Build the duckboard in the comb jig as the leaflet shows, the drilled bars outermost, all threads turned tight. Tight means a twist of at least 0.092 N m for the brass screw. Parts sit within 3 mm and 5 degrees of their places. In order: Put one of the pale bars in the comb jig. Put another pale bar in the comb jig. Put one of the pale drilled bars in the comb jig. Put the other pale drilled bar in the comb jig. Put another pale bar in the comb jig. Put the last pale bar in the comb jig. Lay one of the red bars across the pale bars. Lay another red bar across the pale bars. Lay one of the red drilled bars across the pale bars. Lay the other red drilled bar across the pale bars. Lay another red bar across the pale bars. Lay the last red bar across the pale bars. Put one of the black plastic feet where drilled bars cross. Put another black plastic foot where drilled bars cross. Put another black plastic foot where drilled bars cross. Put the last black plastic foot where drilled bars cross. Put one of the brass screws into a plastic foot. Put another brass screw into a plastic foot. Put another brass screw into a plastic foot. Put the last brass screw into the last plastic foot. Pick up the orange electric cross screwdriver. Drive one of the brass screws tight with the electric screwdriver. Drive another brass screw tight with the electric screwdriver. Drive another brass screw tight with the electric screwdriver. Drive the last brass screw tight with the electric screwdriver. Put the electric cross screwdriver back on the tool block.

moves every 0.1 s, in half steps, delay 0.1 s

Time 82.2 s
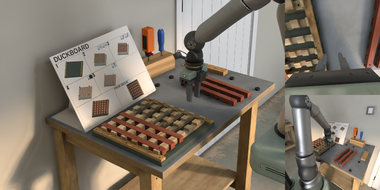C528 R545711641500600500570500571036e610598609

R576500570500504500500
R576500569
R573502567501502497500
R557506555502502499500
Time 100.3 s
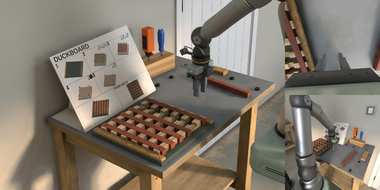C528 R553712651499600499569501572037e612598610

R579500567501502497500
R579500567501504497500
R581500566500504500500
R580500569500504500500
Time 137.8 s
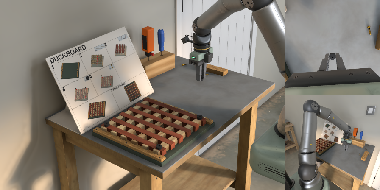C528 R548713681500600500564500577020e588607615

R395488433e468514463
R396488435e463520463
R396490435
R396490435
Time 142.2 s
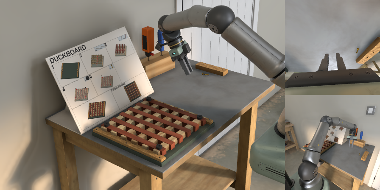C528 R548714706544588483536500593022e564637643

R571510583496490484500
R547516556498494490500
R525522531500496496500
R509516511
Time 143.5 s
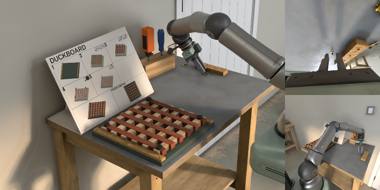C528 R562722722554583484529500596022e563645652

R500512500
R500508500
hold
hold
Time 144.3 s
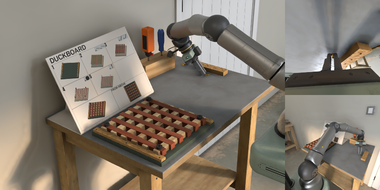C528 R562725722554582484529500596008e563647653

hold
hold
R499476498
R493454494501500502500
R471446466505500511500
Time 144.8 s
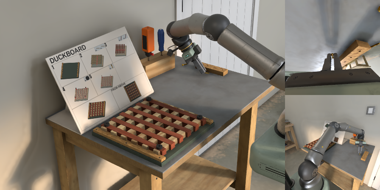C528 R562720721554583484529500596008e564644652

R446450438506500519500
R428464415507500523500
R420484405507500527500e511440420
R414492399508500531500
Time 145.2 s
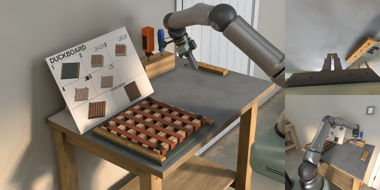C528 R547712704539592489529500596008e567630636

R413490399509500533500
R414490399510500535500
R412490400511500537500
R412490402511500539500e537456433
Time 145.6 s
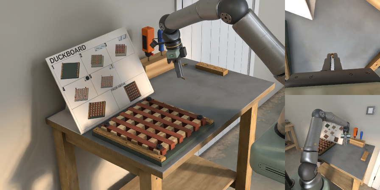C528 R528710682513599497529499596008e574617620

R412488402510500539500e539462437
R412486400511500539500
R412486402512500540500
R412486400512500540500
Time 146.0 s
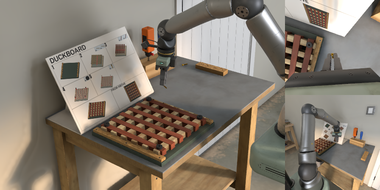C528 R508708660484598506529499596008e582610607

R412486400511500539500
R412484402511500539500
R414484401511500539500e510498451
R414484399511498537500e500504446
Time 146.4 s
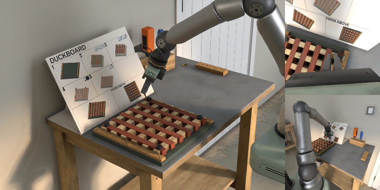C528 R489704638456589514530500595008e587608597

R413484399510498535500e492512443
R416482400509500533500
R417486402510500530500
R420498405509500527500
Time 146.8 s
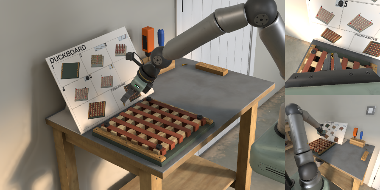C528 R470701616436574520529500596008e583612583

R430512414507500523500
R457528446504500516500
R483538479501500508500
R497526497
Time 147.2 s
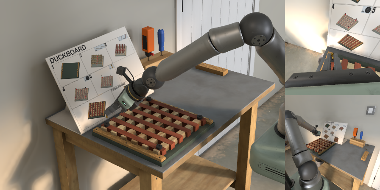C528 R460706603427565522530500595008e577620572

hold
hold
hold
R501504502501500502500
R501508502
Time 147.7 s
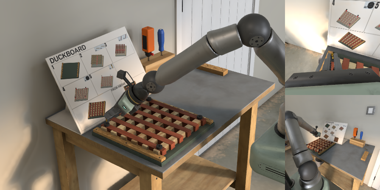C528 R460707603427565522529500596008e577621572

R500510500498498501500
R500512500
R501510502
R501508497
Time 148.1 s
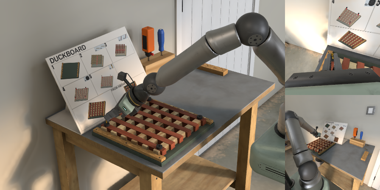C528 R460709603426564521529501596008e576620575

R500508500
R500510500
R500512500
R500512500
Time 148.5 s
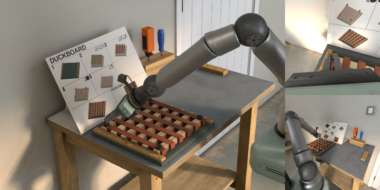C528 R460711603426564521529501596008e575621575

R500510500
hold
hold
R500500500500500500512
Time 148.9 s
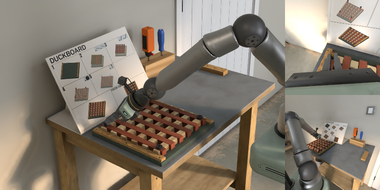C528 R460713603426564521529501596008e574622575

R500498500
hold
hold
hold
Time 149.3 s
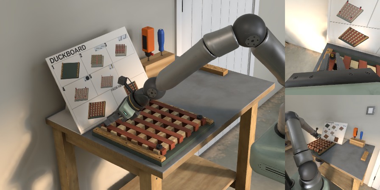C528 R460713603426564521529501596020e574621575

hold
R500498500500500500496
R502482504
R506464509
R526468537498506496500
R549484573496510491500
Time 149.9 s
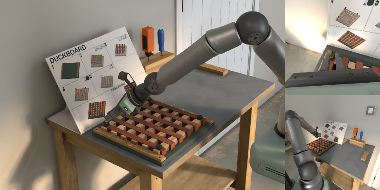C528 R463707607428565522530501595016e578618576

R563496595495514489500
R570504603495516487500
R572510602496516484500
R574510606493518483500
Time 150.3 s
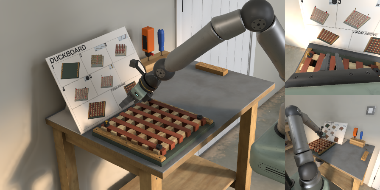C528 R478708629437573527541501591016e583612587

R573508604491520484500
R574508606491522484500
R575510603491522482500
R575510603491522482500e499498530
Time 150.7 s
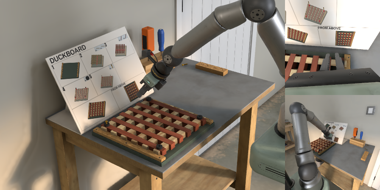C528 R494710652451582531555501583016e585608596

R575510603489522483500e493500531
R574508602489522483500e491502536
R575508603487524484500e489506541
R574510602485524485500
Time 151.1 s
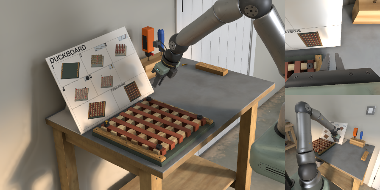C528 R511712675467590530569501572016e584609604

R574508602486524486500
R573506600486524486500
R573508600486522486500
R573508600484522487500
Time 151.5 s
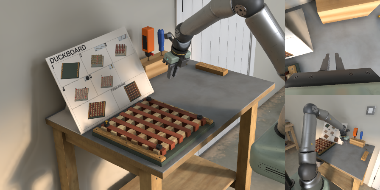C528 R527713697482595524581500559016e580612617

R573506600485522489500e475532566
R571508601485522489500e475536571
R571508599485520491500e483540580
R573508600484518493500e492544585
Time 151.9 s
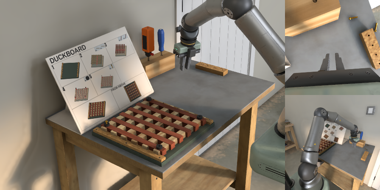C528 R543715719493599514589500545016e575620633

R572506598484518493500
R569506599487518495500
R567506596490514496500
R565508590490512496500
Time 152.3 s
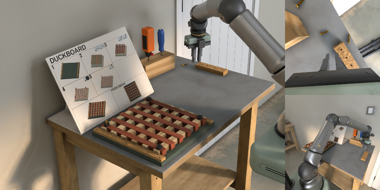C528 R559716741499600504594500533016e577631654

R547514567492510497500
R527522539
R511518515
hold
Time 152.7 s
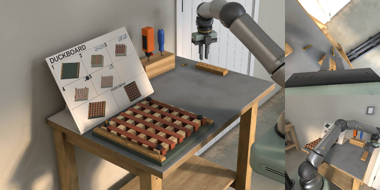C528 R566720751500600500596500529016e579639664

hold
hold
R501506497
R504512494
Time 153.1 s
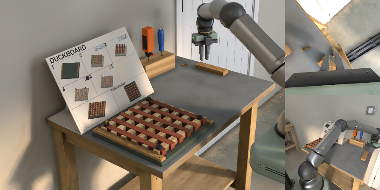C528 R566721751500600500596500529016e579639664

R502516495
R501518497
R500522500
R500520500
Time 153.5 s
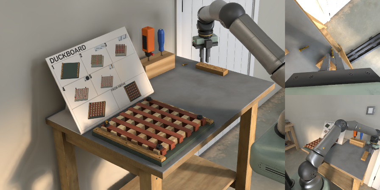C528 R566725750500600500596500529016e579639664

hold
hold
R500500500500500500484
hold
